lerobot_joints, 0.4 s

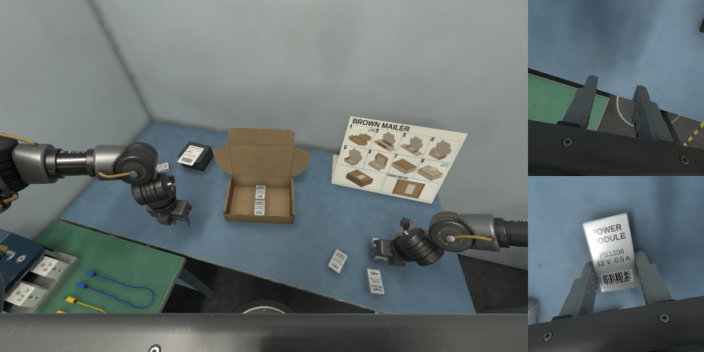R joints 66 64 -121 116 -33 -40 -44, 348 -413 27, 22 -4 -98, -17 -98 1, 41. L joints 79 43 -107 117 -71 -19 -26, 420 283 123, 3 0 -100, -14 -99 0, 40. Torso joints 863. Base. Head 0 52. Camera 126 0 752, 62 0 -79, 0 -100 0
{"right_j1.pos": 66.3, "right_j2.pos": 64.5, "right_j3.pos": -121.1, "right_j4.pos": 116.0, "right_j5.pos": -33.5, "right_j6.pos": -39.8, "right_j7.pos": -44.3, "right_grip.pos": 38, "left_j1.pos": 79.4, "left_j2.pos": 43.4, "left_j3.pos": -106.8, "left_j4.pos": 116.8, "left_j5.pos": -71.0, "left_j6.pos": -19.3, "left_j7.pos": -26.3, "left_grip.pos": 37, "t1.pos": 862.7, "forward.pos": 0.0, "left.pos": 0.0, "turn_left.pos": 0.0, "pan.pos": 0.1, "tilt.pos": 52.0}

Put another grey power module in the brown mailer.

{"right_j1.pos": 80.7, "right_j2.pos": 63.0, "right_j3.pos": -121.1, "right_j4.pos": 131.1, "right_j5.pos": -56.0, "right_j6.pos": -39.9, "right_j7.pos": -21.4, "right_grip.pos": 32, "left_j1.pos": 79.4, "left_j2.pos": 43.4, "left_j3.pos": -106.7, "left_j4.pos": 116.3, "left_j5.pos": -70.9, "left_j6.pos": -18.9, "left_j7.pos": -26.8, "left_grip.pos": 37, "t1.pos": 862.0, "forward.pos": 0.0, "left.pos": 0.0, "turn_left.pos": 0.0, "pan.pos": 0.1, "tilt.pos": 51.9}
